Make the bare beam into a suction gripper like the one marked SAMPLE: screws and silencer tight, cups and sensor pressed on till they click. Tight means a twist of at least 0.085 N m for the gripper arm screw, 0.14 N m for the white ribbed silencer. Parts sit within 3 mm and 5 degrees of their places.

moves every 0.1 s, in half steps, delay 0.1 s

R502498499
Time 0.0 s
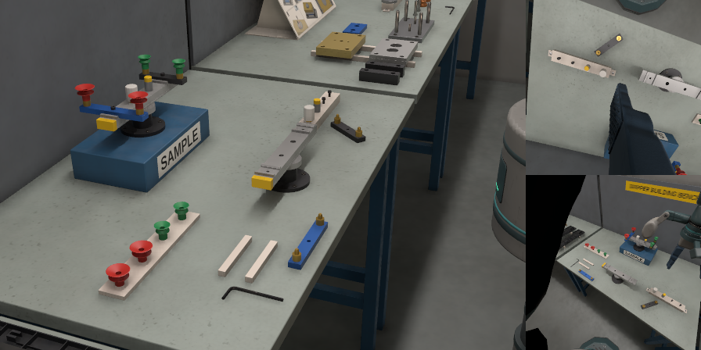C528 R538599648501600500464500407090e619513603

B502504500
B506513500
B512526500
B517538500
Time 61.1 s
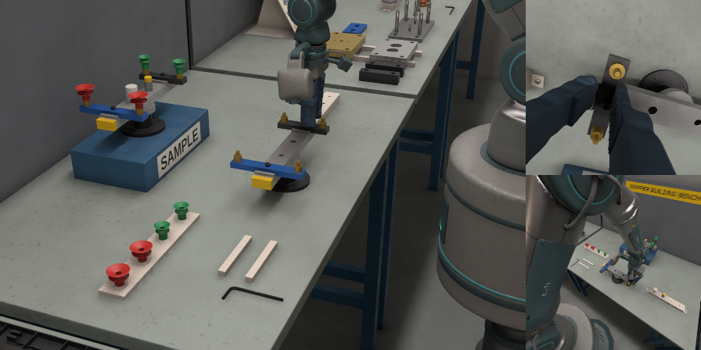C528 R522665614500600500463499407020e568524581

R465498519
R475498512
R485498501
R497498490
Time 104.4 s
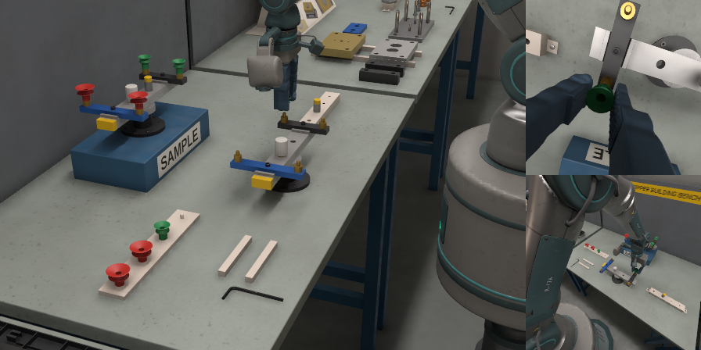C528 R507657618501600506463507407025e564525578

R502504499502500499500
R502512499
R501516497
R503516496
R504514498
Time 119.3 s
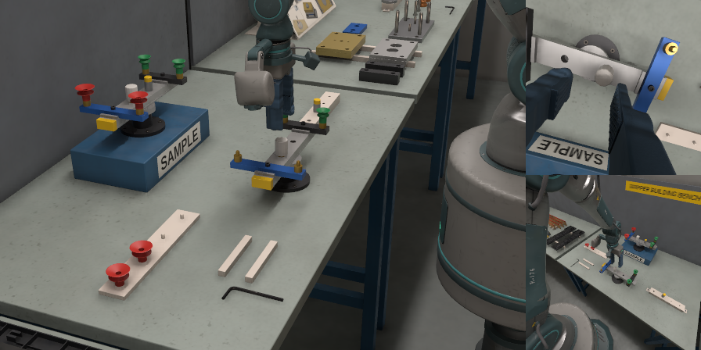C528 R501652579503600505463506407046e566519560

R417518403495500503500
R417518403495498503503
R418520404
R419522404497500504500
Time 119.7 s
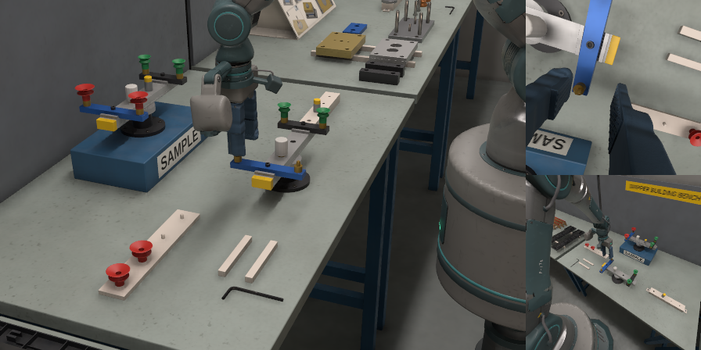C528 R483656559502600503463504407048e554527552

R418524404
R419526406496500502500
R419528406495500503500
R419530408
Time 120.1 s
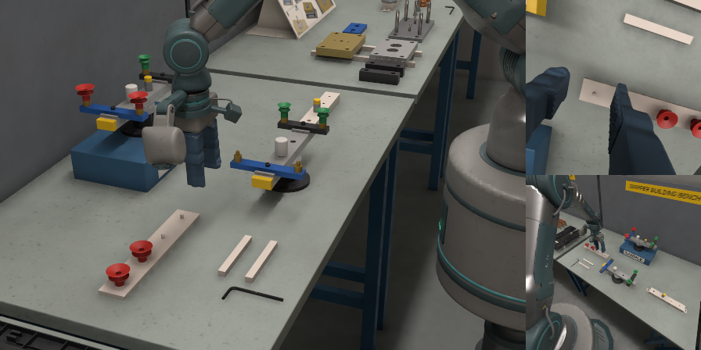C528 R465661539502600502463503407049e542538543

R423532411
R427536415497498504500
R437538426
R449536441
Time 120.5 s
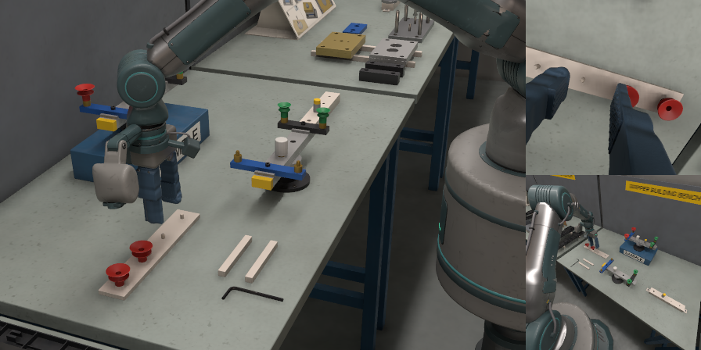C528 R449669520501600501463501407049e531553533

R465534459
R480530477
R491518491
hold
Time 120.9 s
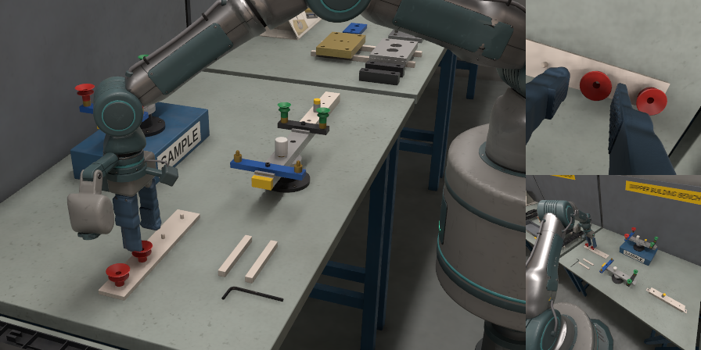C528 R442676513501600501463501407049e525566528

hold
R503496501498500501500
hold
hold
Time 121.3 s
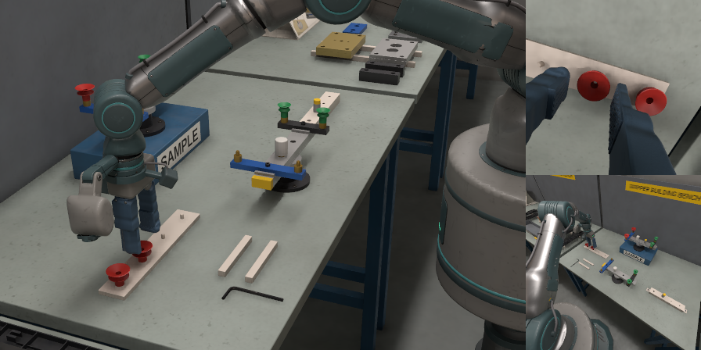C528 R441676512500600500463500407049e525567528

hold
hold
R504496503
R504496505
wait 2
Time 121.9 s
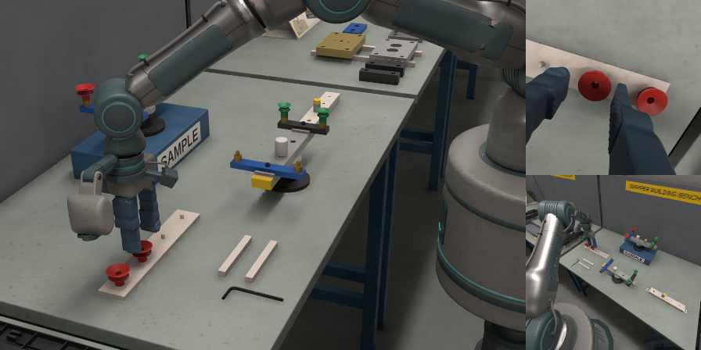C528 R442676513500600500463500407049e525567528

R503496501
hold
R503506501
R504522503
R504534503
R503530501
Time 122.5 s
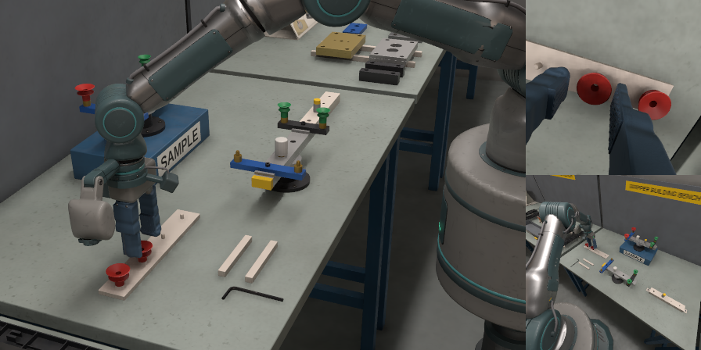C528 R442679513500600500463500407049e524568528

R504518503500500500494
R505506506
R506500508
hold
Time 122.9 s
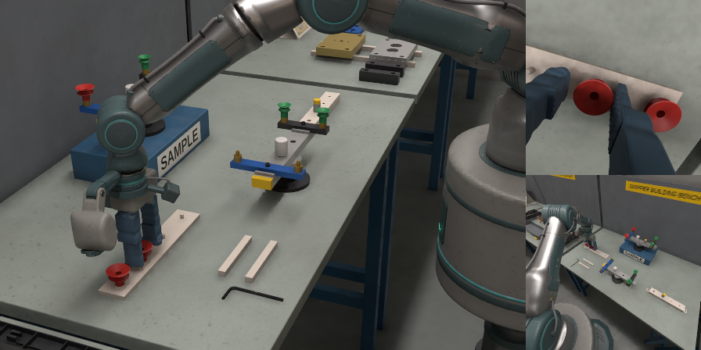C528 R442684514500600500463500407044e523571528

R504496503
R504496503500500500460
R504496503500500500460
R503496501500500500490
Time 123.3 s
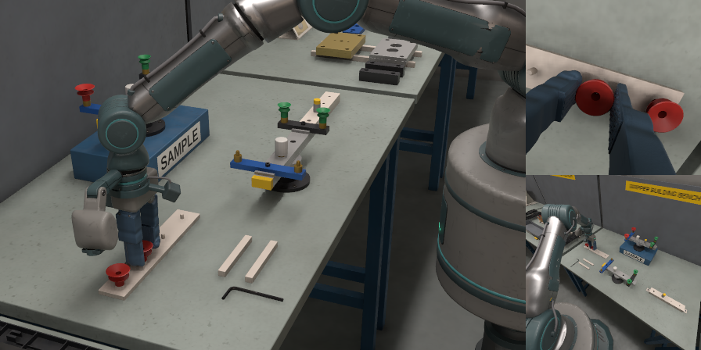C528 R442683514500600500463500407034e523570529

R502496499500500500490
R501494497499500503490
R501486497499500503490
R502474499500500500490
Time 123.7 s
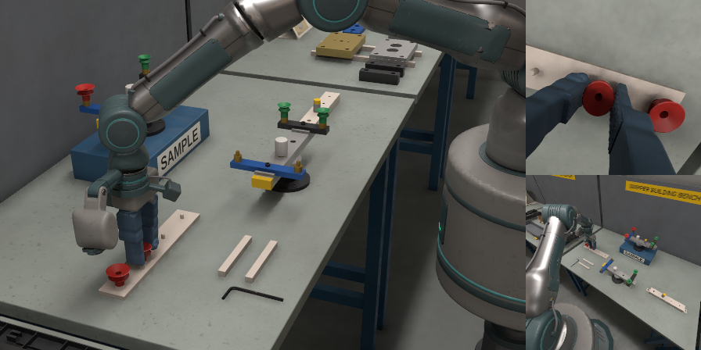C528 R442683514500600500463500407028e523570529

R501464497
R502466499
R503480501498500501490
R504492503498500501490
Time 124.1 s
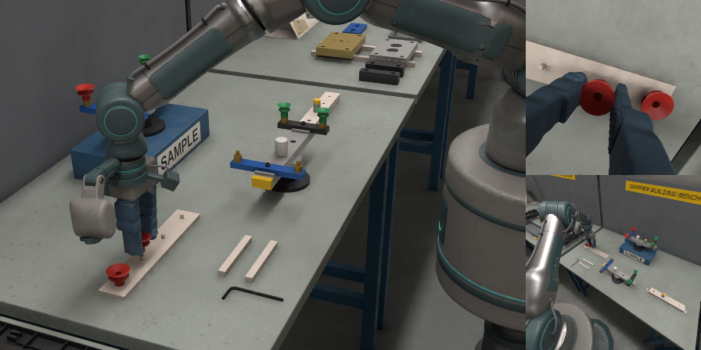C528 R442678514500600500463500407031e524567529

R504496503500500500490
R503496501500500500490
hold
hold
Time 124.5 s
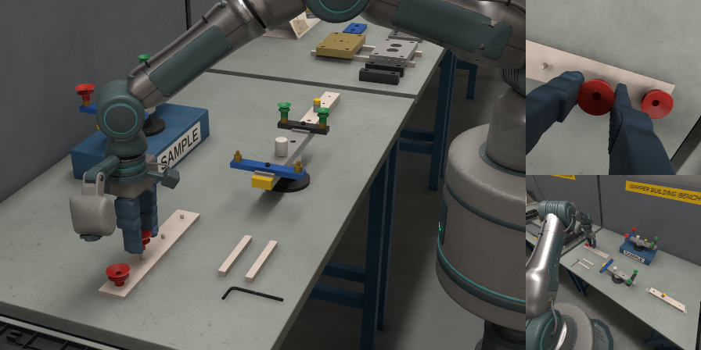C528 R442677514500600500463500407034e525567529

hold
R511474513
R523452529502500499500
R542436555
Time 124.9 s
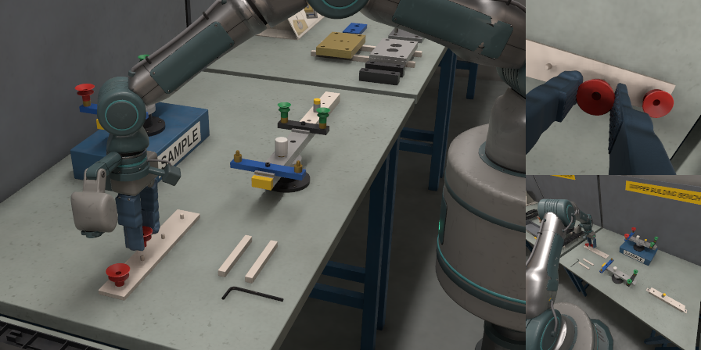C528 R443674515500600500463500407035e525565529

R558436578504500498500
R569438595
R574444602504502498500
R578452604505502497500
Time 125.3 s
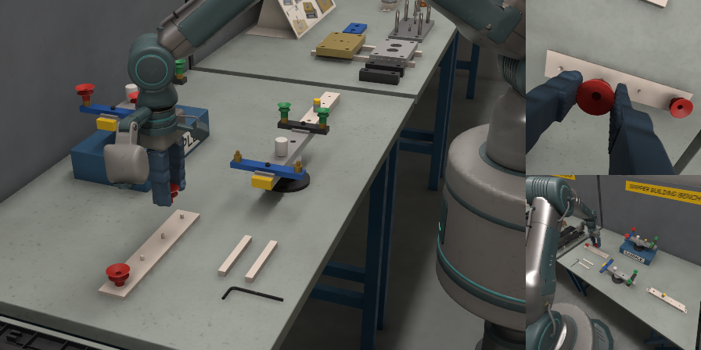C528 R455662532500600501463501407036e534548537

R579458606505500497500
R579466606
R576474605505500497500
R569486595
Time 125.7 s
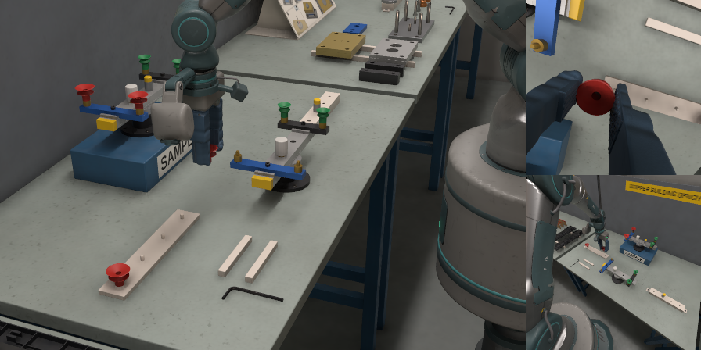C528 R472654554500600503463503407036e546533547

R558498578
R542512555
R526520534
R512516516
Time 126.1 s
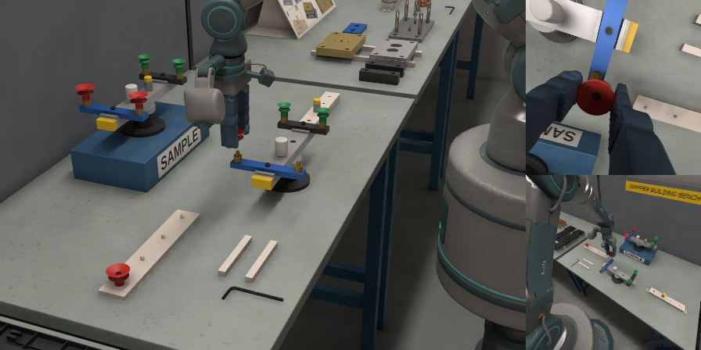C528 R482655569501600505463505407036e553528555

hold
hold
hold
hold
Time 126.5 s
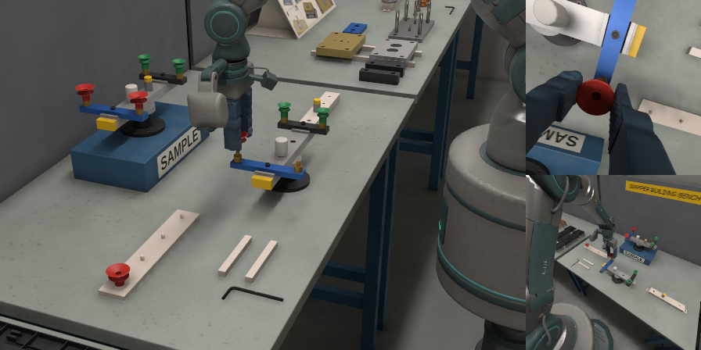C528 R483657570502600505463506407036e552528556

hold
R502498499
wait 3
R501508502
R502516504
R502522504
R502520504
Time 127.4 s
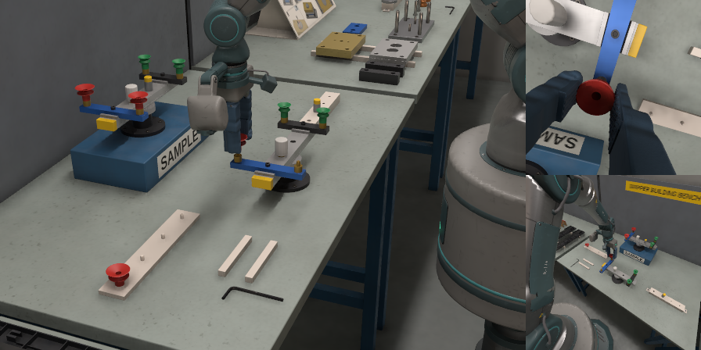C528 R483659570502600505463506407036e551529556

R503520501500500500500
R503520501
R502520499
hold
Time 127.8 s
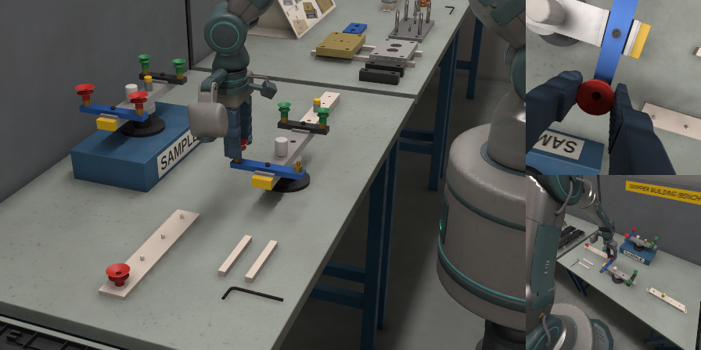C528 R483661570502600506463506407036e549531556

R502514499
R503506501
R503500501
R502494499
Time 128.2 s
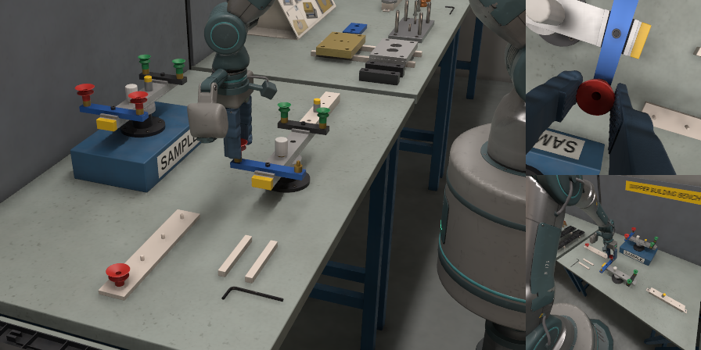C528 R483661570502600507463507407036e549531556

R502492499
hold
hold
R502492499498500501512
hold
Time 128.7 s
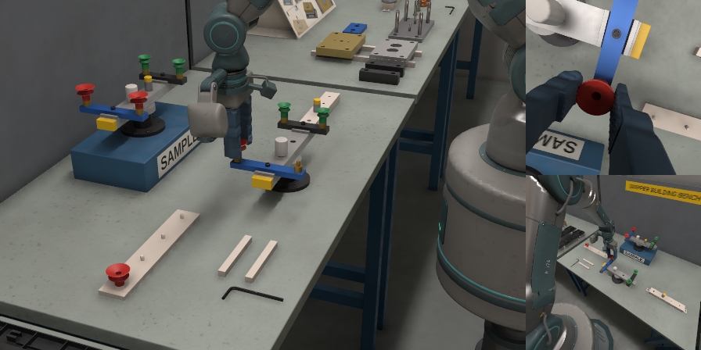C528 R483661570502600506463507407036e550531556

hold
hold
hold
hold
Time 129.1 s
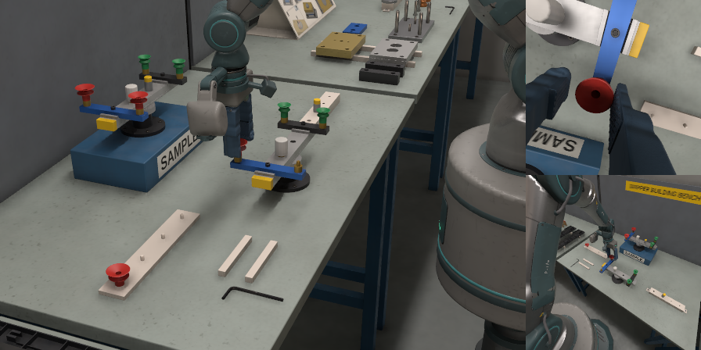C528 R483660570502600506463506407048e550530556

R503498501
R500498496
hold
R501496497
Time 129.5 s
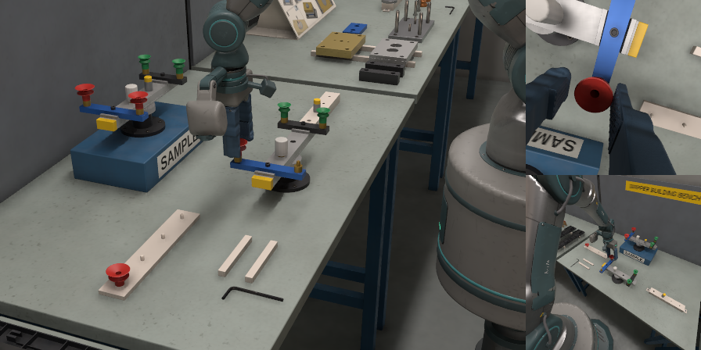C528 R482660570502600506463506407048e550530556

R502496499
hold
hold
R503474501
R499450494
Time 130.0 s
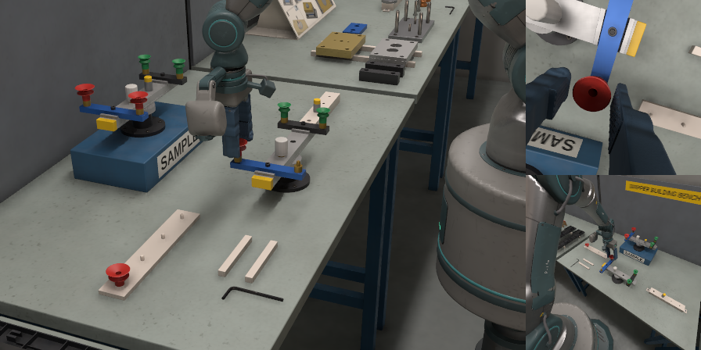C528 R482660569502600506463506407048e550530555

R479446461
R454464424498500501500
R438488401497500499500
R433504395497500499500
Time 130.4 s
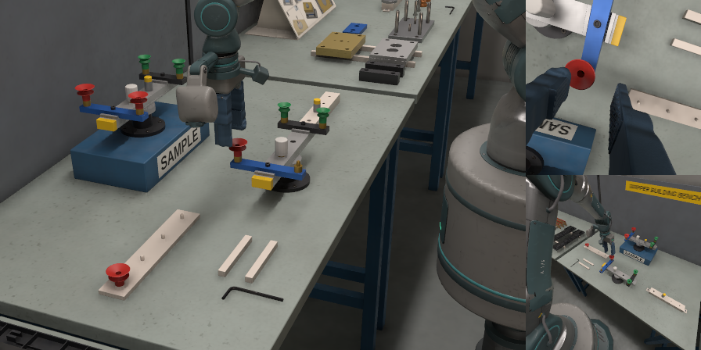C528 R477651561501600505463505407048e552529551

R434516392496500502500
R436522391
R437526393496500502500
R436528396495500503500
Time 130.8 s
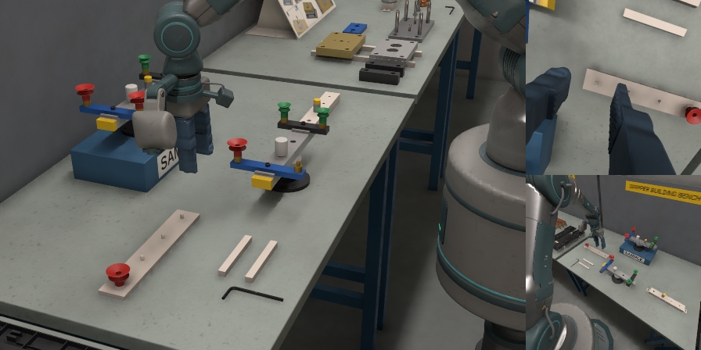C528 R463654539502600504463504407048e542538541

R434532397
R435536398
R437542399495498503500
R441544406
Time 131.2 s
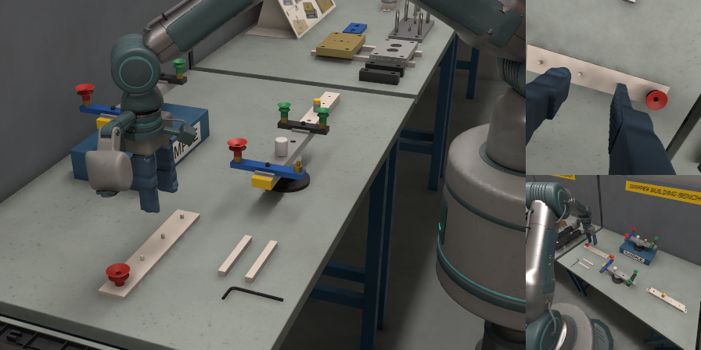C528 R448661516502600502463503407048e531554530

R451544422
R460544437497500504500
R474540457
R486534476
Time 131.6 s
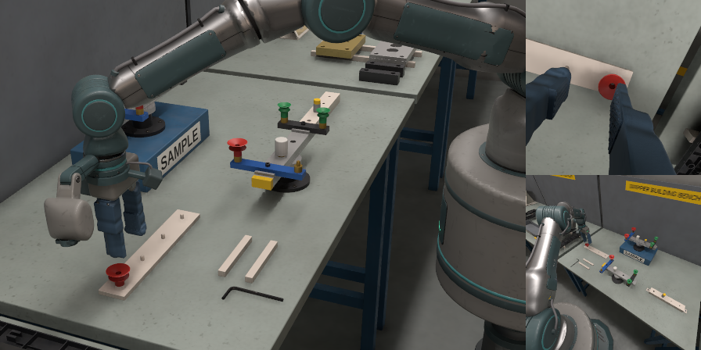C528 R437671499501600501463501407048e523574521

R496518491
R500504500
hold
hold
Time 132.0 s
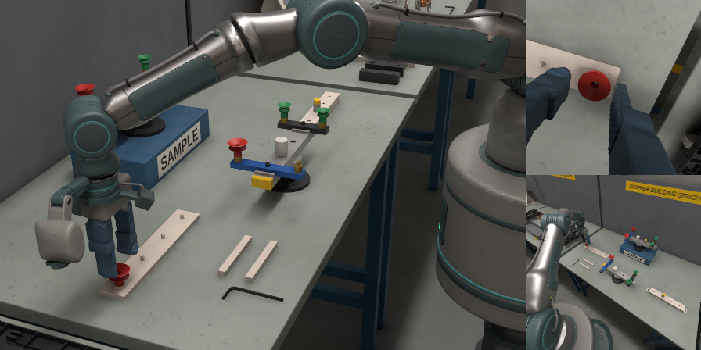C528 R434676495500600500463500407048e522581519

hold
hold
hold
R504496503
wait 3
R505514502
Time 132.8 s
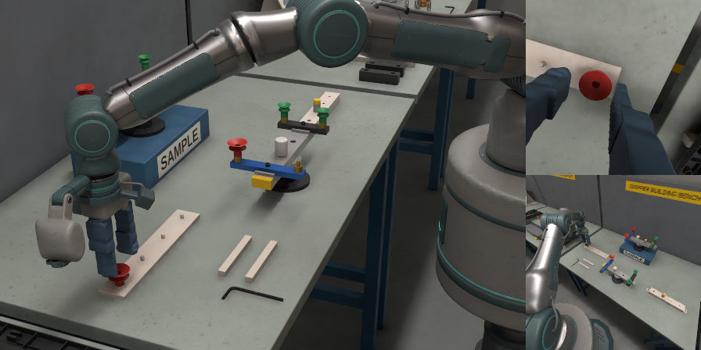C528 R434676495500600500463500407048e522581519

R504532503
R503536501
R503524501500500500495
R507512505
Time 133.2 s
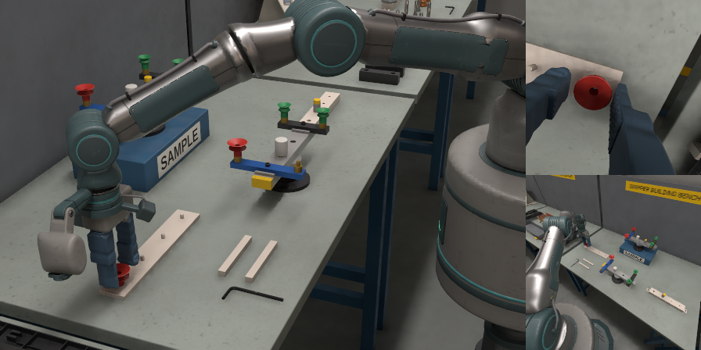C528 R434682496500600500463500407048e521584519

R507502510
hold
hold
R503496501500500500460
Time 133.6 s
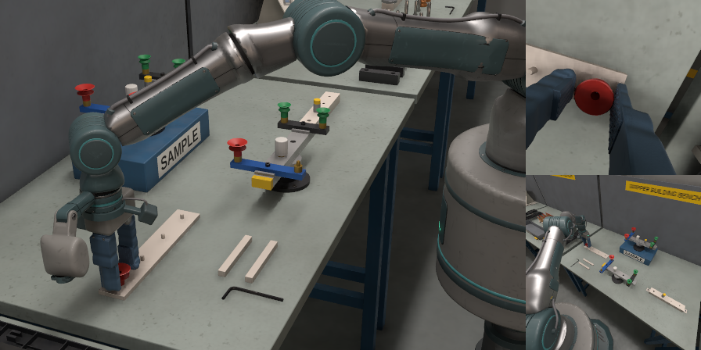C528 R435683497500600500463500407043e521584520

R503496501500500500460
R505496502500500500490
R504496498499500503490
R503494496499500503490
